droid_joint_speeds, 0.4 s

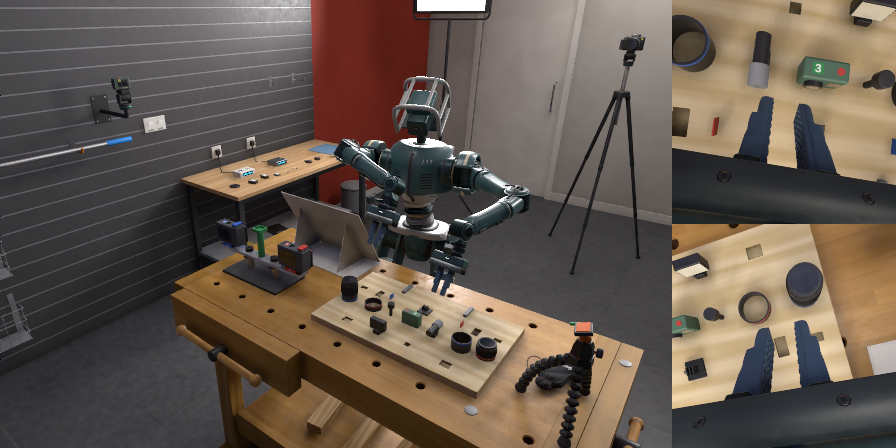R joints 113 -3 -113 70 -93 73 88, 584 39 228, 51 -13 -85, -24 -97 0, 20. L joints 91 48 -98 76 -96 53 17, 651 302 142, 51 -13 -85, -25 -97 -1, 20. Torso joints 475. Base. Camera 1982 664 969, -80 -44 -40, -48 88 -1

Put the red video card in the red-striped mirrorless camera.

[0.00, 0.01, 0.00, 0.00, 0.00, 0.00, 0.00, 0.82, 0.00, 0.00, 0.00, 0.00, 0.00, 0.00, 0.00, 0.82, 0.000, -0.029, 0.100, 0.154]
